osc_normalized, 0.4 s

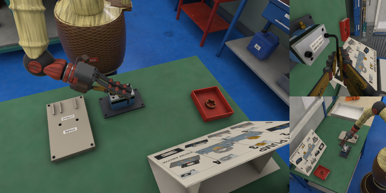R 565 166 119, 14 89 -43, 5 43 90, 5. Base. Camera 953 166 619, -59 11 -80, 11 99 5

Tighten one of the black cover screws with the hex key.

[-0.032, -0.050, 0.001, -0.002, -0.008, -0.243, 1.00, 0.000, 0.000, 0.000]
